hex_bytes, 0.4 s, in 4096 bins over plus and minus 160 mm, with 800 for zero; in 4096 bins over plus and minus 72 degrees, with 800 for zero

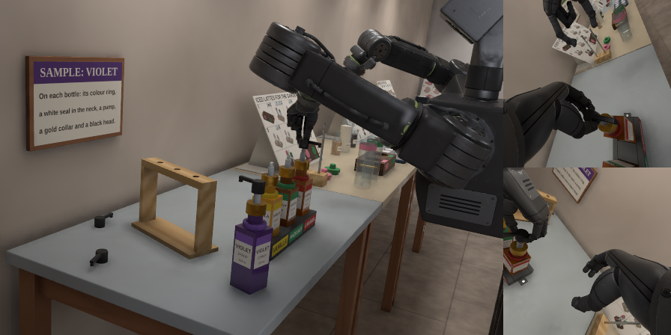R 223 159 1383, 0 100 0, -98 0 19, 46, tips 12 10 104, 20 69 105, 5 69 105, -9 33 55, -18 33 50. L 150 226 1234, 0 100 0, 16 0 -99, 15, tips 11 -25 104, 21 -53 106, 5 -52 105, -8 -36 47, -19 -35 43. Base. Camera 1249, 2 24 97, 100 -9 0

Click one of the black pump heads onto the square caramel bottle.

8008008008008008006CA8008008008008008008008008008008008008008008007FF7FD84A800800800FF3800800800800800800800800800800800800800800800800800800
